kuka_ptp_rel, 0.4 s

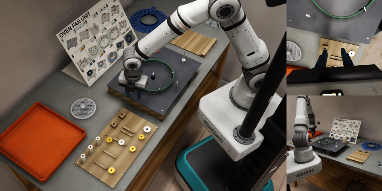R joints -61 28 108 0 45 108, 304 443 141, 0 0 -100, -73 -68 0, 38. Torso joints 493. Base. Camera -401 826 1170, 52 -32 -79, -52 -85 0

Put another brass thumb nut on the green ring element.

PTP_REL {A1 -8.93, A2 3.07, A3 2.89, A4 -0.18, A5 -6.06, A6 -6.36}
